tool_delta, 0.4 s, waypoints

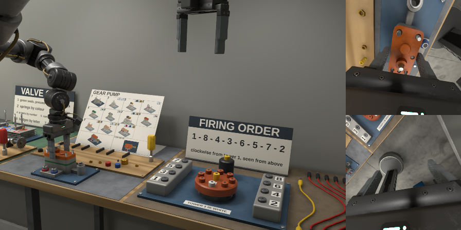R 58 -2 681, 0 100 0, 61 0 -79, 110. L -427 412 1123, 0 100 0, -39 0 -92, 66. Camera 484, 1 22 98, 100 -3 0

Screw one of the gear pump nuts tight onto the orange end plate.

R500500500 L503498466500500500500
